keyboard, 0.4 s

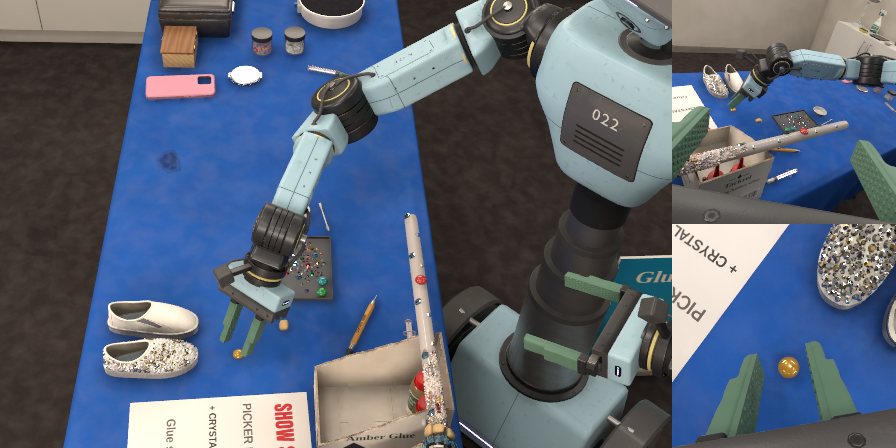R -108 1201 889, -31 87 -40, -80 -1 60, 34. L 321 904 729, -79 24 56, 56 -5 82, 110. Camera 2000, 3 72 69, 100 -4 0

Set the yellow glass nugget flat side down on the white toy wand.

R> f18
